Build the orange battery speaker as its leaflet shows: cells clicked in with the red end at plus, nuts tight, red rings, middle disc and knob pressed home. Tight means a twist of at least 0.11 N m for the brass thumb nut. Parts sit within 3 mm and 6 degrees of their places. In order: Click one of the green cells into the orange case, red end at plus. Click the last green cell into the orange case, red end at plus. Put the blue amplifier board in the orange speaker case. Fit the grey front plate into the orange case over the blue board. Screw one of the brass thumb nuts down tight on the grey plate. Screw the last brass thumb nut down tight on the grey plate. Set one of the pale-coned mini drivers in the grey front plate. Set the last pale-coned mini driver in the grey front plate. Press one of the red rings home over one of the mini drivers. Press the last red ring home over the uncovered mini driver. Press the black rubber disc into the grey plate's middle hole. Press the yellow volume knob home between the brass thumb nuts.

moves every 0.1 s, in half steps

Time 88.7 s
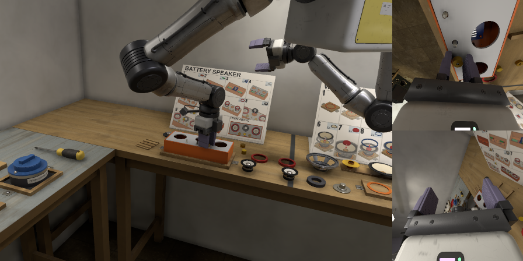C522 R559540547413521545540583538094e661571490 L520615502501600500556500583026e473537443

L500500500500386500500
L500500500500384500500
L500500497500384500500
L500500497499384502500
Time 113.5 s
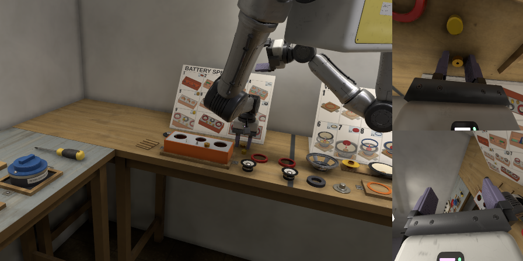C522 R559540547413521545540583538094e661571490 L560630539500600500405500531036e529562467

L500500500
hold
hold
L500500500500500500478
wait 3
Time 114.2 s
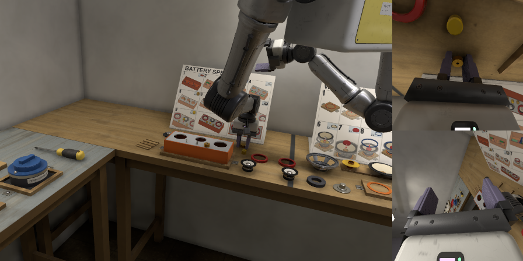C522 R559540547413521545540583538094e661571490 L560630539500600500405500531021e529562467

hold
hold
L500488500500498500500
L498464499500496500493
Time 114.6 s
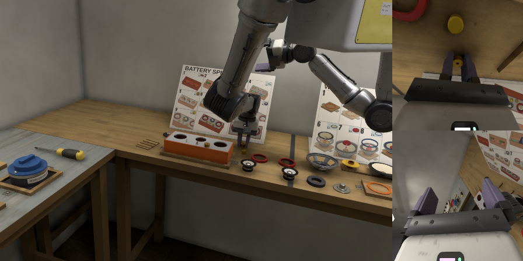C522 R559540547413521545540583538094e661571490 L560628539500600500405500530020e528562467

L487448494500478500504
L470448485500450500500
L455458475498424499500
L447470470500408500500
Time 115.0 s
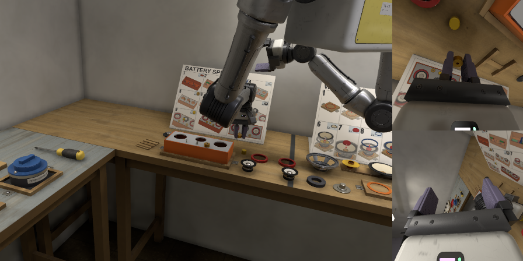C522 R559540547413521545540583538094e661571490 L553617536500600500401500488020e525564461

L443480468500400500500e501518446
L442484466500398500500
L439484467500396500500
L441484468499398502500
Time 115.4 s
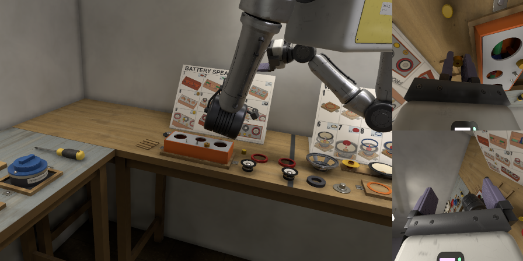C522 R559540547413521545540583538094e661571490 L540614528500600500437501422020e527568449

L442484469499398502500
L444482471500398500500
L442482469500396500500
L442484469500398500500e537508479
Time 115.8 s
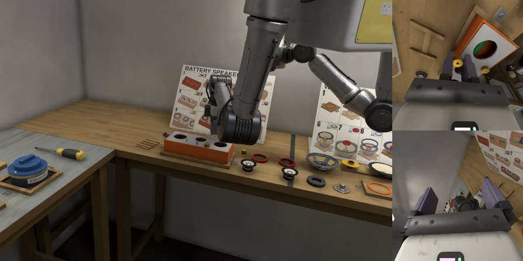C522 R559540547413521545540583538094e661571490 L527610522501600500509500400020e535571441

L442484469499398502500e537506487
L442484469499398502500e542504494
L443484468500396500500e546500502
L442482469500398500500e545498509
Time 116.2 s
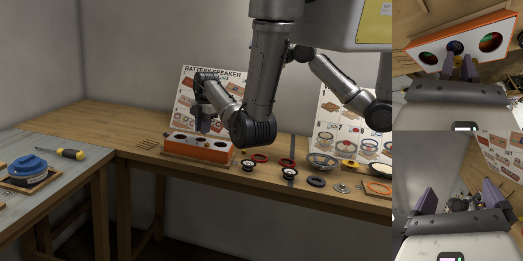C522 R559540547413521545540583538094e661571490 L516607516501600500570500429020e544571439

L444486471499400502500e540496518
L447492473499404502500e536496523
L456506478500422500500e527494520
L469522484500446500500e518496516
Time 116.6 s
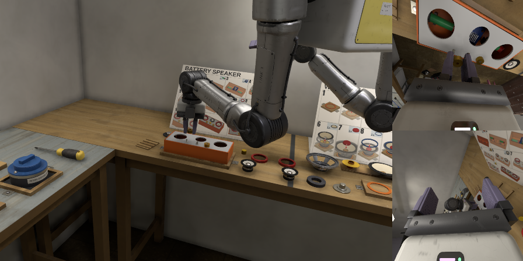C522 R559540547413521545540583538094e661571490 L505606509501600500599499490020e552571443

L482524493499470502500e509498508
L493514499499488502500
hold
L502500501
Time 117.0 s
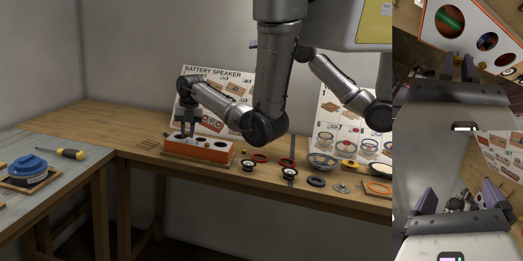C522 R559540547413521545540583538094e661571490 L502609508500600499600500504020e553570444

hold
hold
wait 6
L500502500
L500506500
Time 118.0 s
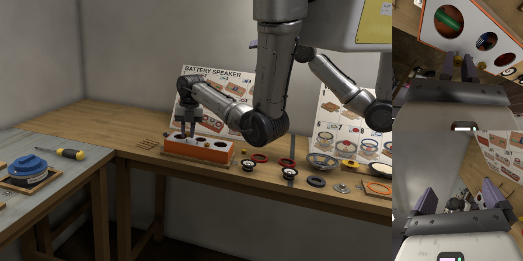C522 R559540547413521545540583538094e661571490 L503609508500600500600500503020e553570444

L500510500
L500510500
L500510500
L500510500
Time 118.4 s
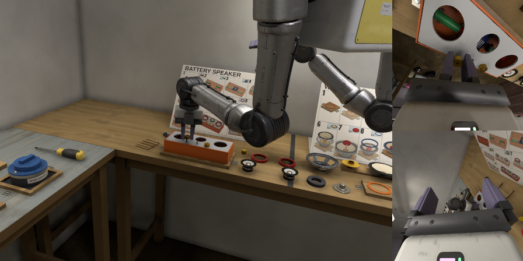C522 R559540547413521545540583538094e661571490 L503611508500600499600500503020e553570444

L500510500
L500508500
L500510500
L500510500
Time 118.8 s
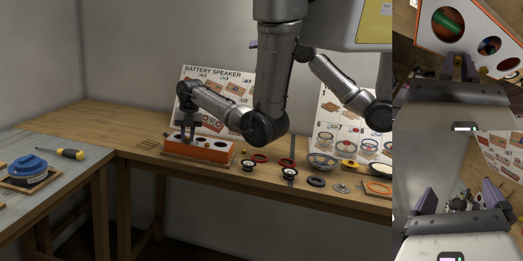C522 R559540547413521545540583538094e661571490 L503613508500600499600500503020e553570444

L500508500
L502506501
L502504501
L502504501502500501500
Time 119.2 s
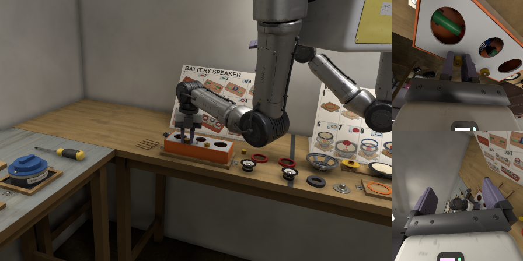C522 R559540547413521545540583538094e661571490 L503614508500600500600500504020e553570444

hold
L500500500500500500500
L502500501
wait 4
L502500501500504500500
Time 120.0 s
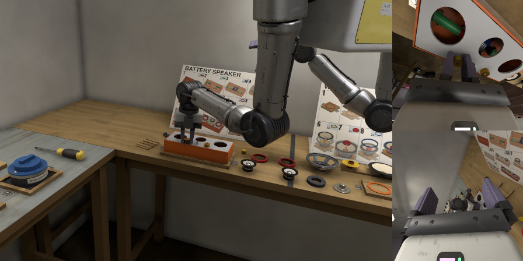C522 R559540547413521545540583538094e661571490 L503614508500600500600500504020e553570444

L502500501501532498500
L502500501501566498500
L502500501500592500500e440508459
L502500501500608500500
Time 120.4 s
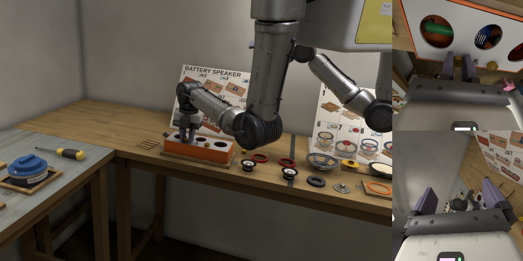C522 R559540547413521545540583538094e661571490 L503614508500600500592500461020e545571439

L502500501500614500500
L502500501500614500500
L502500501500614500500e416490466
L502500501500614500500
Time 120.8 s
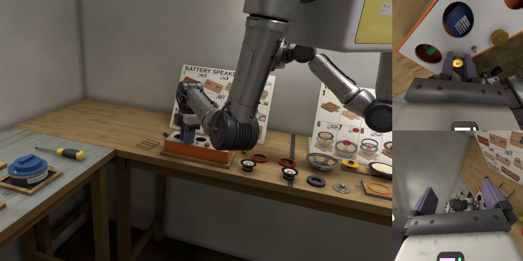C522 R559540547413521545540583538094e661571490 L503614508500600500531500405020e528571431

L502500501500614500500
L502500501500614500500
L502500501501614498500
L502500501500614500500
